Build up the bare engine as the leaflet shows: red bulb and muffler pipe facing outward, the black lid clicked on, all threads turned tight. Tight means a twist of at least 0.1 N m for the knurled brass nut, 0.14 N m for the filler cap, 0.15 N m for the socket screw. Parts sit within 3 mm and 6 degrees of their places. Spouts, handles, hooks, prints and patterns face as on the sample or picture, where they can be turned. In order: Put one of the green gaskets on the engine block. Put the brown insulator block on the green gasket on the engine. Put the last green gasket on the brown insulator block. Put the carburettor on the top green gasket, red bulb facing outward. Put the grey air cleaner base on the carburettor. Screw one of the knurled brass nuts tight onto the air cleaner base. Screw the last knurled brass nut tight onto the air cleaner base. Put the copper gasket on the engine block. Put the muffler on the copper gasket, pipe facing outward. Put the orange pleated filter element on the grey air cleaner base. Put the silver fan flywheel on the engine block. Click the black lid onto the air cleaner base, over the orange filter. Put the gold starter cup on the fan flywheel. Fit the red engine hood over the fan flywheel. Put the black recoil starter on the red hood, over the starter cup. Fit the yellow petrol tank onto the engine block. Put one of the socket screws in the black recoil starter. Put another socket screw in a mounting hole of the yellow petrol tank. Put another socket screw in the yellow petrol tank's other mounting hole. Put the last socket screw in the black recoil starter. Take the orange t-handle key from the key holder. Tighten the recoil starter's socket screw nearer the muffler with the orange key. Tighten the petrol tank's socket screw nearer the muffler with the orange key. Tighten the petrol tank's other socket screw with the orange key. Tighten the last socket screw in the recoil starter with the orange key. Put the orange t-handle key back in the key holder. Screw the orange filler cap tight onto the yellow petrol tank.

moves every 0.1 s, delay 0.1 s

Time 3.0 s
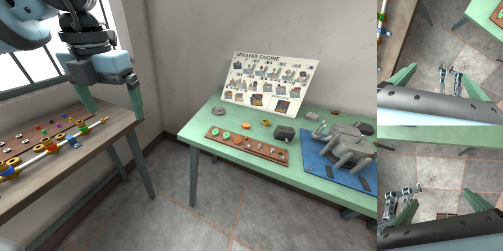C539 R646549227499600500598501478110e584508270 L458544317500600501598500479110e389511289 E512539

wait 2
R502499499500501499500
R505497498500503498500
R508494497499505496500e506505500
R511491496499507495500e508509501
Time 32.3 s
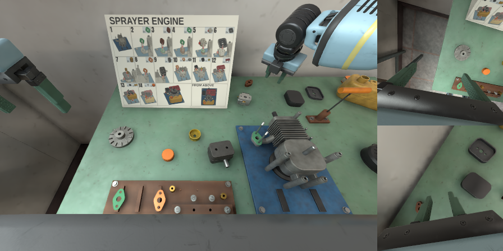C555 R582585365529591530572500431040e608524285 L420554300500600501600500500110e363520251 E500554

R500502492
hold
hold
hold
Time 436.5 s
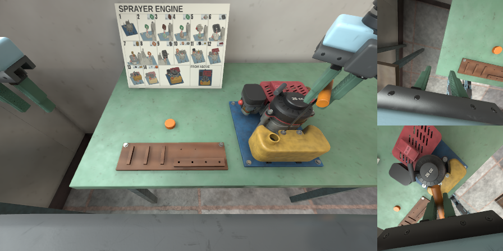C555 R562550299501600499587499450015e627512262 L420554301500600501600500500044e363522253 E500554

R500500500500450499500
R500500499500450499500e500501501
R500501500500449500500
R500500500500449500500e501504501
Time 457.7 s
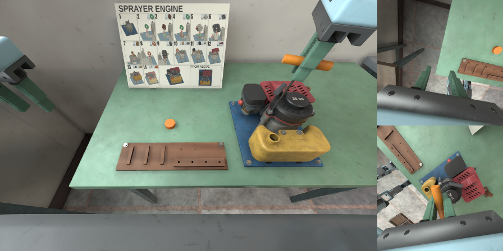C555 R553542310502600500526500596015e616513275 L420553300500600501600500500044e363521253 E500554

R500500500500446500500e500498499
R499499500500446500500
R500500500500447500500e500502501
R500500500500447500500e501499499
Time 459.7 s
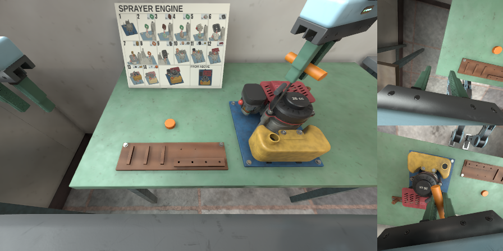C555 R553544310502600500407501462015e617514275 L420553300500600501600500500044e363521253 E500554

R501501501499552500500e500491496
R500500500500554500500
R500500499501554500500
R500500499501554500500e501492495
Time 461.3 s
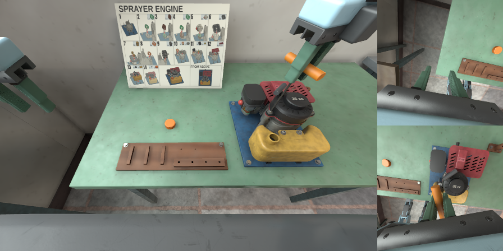C555 R553544310502600500596498529015e616500267 L420554300500600501600500500044e363522253 E500554

R500499500500552500500
R500499500500551500500
R500499500500552500500e500501500
R500499499500552500500
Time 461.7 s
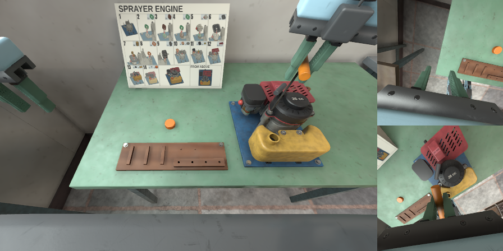C555 R553544310502600499588498453015e616498266 L420554300500600501600500500044e363521253 E500554

R500499500500552500500e501502501
R500499500500552500500
R500499500500552500500
R500499500501553500500
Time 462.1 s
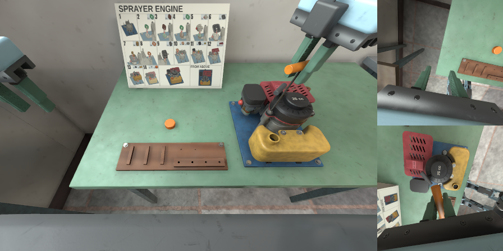C555 R553544310502600499529498404015e616498267 L420554300500600501600500500044e363521253 E500554

R500499500501540500500
R500499500500518500500
hold
hold
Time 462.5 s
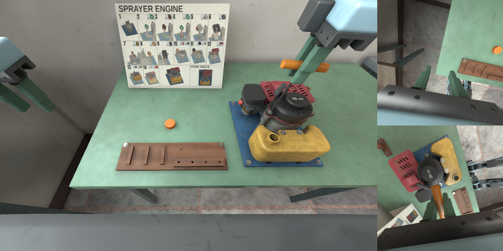C555 R553544310502600499483499401015e615496265 L420554300500600501600500500044e363522253 E500554

R500496500500494500500
R500494499500485500500e502509505
R500496499500469500500e504520511
R501500500500455500500
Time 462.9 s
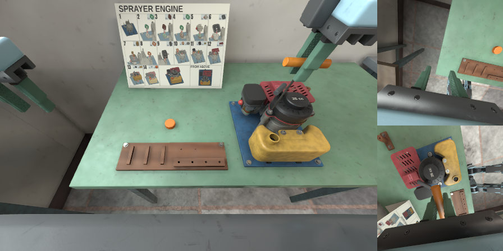C555 R553542310502600499500499400015e616498266 L420554300500600501600500500044e363521253 E500554

R500501501500448500500
R500500500500447500500
R500500500499447500500e500508505
R500500500499447500500
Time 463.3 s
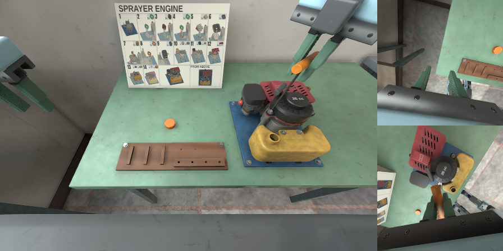C555 R553542310501600499570499429015e617505270 L420553300500600501600500500044e363521253 E500554

R500500500500447500500e500505503
R500500500500447500500e501503501
R500500500500447500500
R500500500500447500500
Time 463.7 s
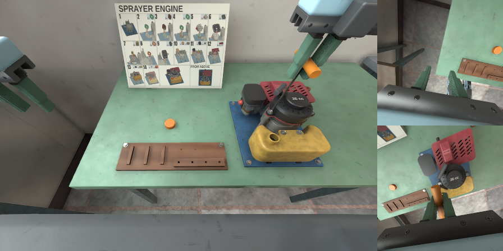C555 R553542310502600499600498501015e617507272 L420553300500600501600500500044e363521253 E500554

R500500500500447500500e500508504
R500500500500447500500
R500500499500447500500e498505504
R500501500499447500500
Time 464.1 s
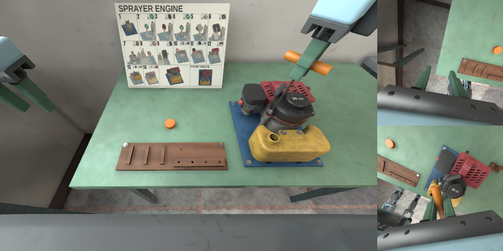C555 R553542310502600499569499573015e617511274 L420553300500600501600500500044e363521253 E500554

R500500500500446500500
R500500500500446500500e499505503
R500500500500447500500e501497498
R500500500500447500500
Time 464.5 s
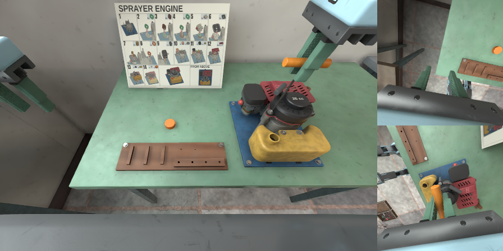C555 R553542310502600499495501600015e616514275 L420553300500600501600500500044e363521253 E500554

R500500500500447500500e500502501
R500500500500447500500e499501501
R500499500500446500500e500498499
R500500500500446500500e501497498
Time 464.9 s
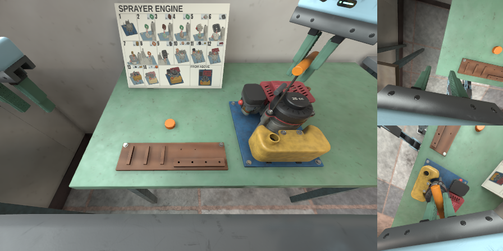C555 R553542310502600499425502566015e616514275 L420553300500600501600500500044e363521253 E500554

R500500500500447500500
R500500500499447500500e500500500
R500500500499447500500e500498499
R500499500500450501500e500500500
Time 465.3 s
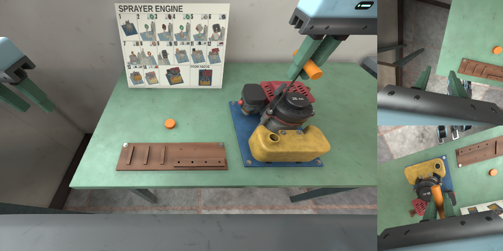C555 R553542310502600499400502491015e616514275 L420554300500600501600500500044e363521253 E500554

R499501500500469501500
R499502500501489500500e502497497
R499504500
R500504500e501496497
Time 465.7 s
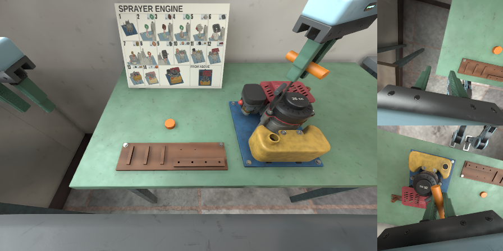C555 R553543310502600500411502455015e616513275 L420554300500600501600500500044e363521253 E500554

Re502497497
hold
hold
hold
R500501500
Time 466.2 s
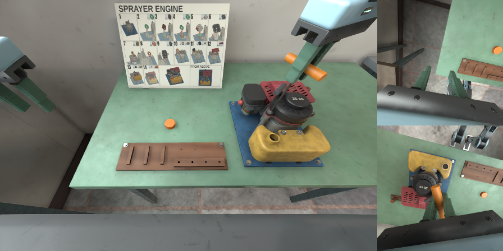C555 R553544310502600500411502455015e617512274 L420554300500600501600500500044e363521253 E500554

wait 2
R500501501499523500500
R500501501499546500500e500493497
R500501500500554500500
R500501500501554500500e502492494
